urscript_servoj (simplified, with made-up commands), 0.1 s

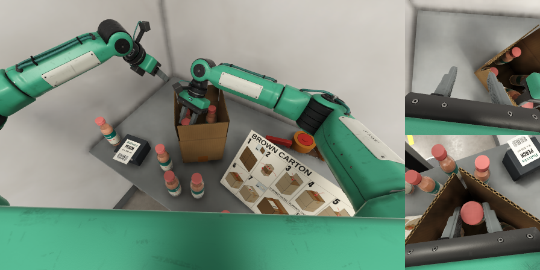R joints 69 12 -78 79 99 -86 -78, 542 79 257, -40 32 -86, 62 79 0, 37. L joints 76 46 -74 99 74 -67 13, 691 186 367, 41 -33 -85, -62 -78 0, 55. Torso joints 764. Base. Head 2 55. Camera 130 4 783, 56 2 -83, 3 -100 0
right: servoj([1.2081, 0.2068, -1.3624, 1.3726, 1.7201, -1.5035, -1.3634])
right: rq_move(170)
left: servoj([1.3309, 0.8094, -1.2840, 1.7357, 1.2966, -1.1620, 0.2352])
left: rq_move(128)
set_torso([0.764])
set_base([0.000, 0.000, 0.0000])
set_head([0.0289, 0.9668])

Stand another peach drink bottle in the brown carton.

right: servoj([1.1685, 0.2045, -1.4026, 1.3467, 1.6923, -1.4571, -1.3979])
right: rq_move(194)
left: servoj([1.3308, 0.8111, -1.2838, 1.7392, 1.2957, -1.1621, 0.2370])
left: rq_move(127)
set_base([0.000, 0.000, -0.0002])
set_head([0.0310, 0.9663])
